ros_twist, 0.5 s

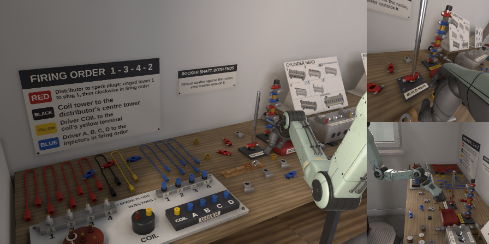R 681 -175 860, 25 24 -94, 69 -72 0, 21, tips 22 28 129, 22 85 130, 8 53 89, -13 49 79. Base. Camera -269 559 1501, 86 -31 -41, -33 -94 2

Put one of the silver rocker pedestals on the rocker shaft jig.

twist: {linear: {x: -0.118, y: 0.051, z: -0.010}, angular: {x: 0.00, y: 0.00, z: -0.73}}
gripper: {position: 0.022}
thumb: {thumb_x: 0.000, thumb_y: 0.000, thumb_z: 0.000}
index: {index_x: 0.000, index_y: 0.000, index_z: 0.000}
middle: {middle_x: 0.000, middle_y: 0.000, middle_z: 0.000}
ring: {ring_x: 0.000, ring_y: 0.000, ring_z: 0.000}
cmd_vel: {linear: {x: 0.000, y: 0.000}, angular: {z: 0.000}}
